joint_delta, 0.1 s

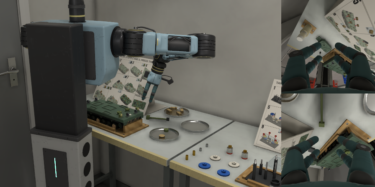R joints 83 64 -103 119 -88 63 39, 385 -177 907, -7 30 -95, -98 -21 0, 42, tips 18 -29 131, 19 29 131, -19 29 131, -19 -29 131. L joints 82 28 -79 54 -89 101 -42, 564 219 981, -22 -10 -97, 38 -93 0, 30, tips 19 23 131, 19 -23 131, -19 -23 131, -19 23 131. Torso joints 737. Base. Camera -1170 -738 1449, 89 34 -30, 36 -93 0

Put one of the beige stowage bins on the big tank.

R502474505353556522367501t500500500i500500500m500500500r500500500 L500500500499500500500499t500499500i500500500m500500500r500500500 B500500500
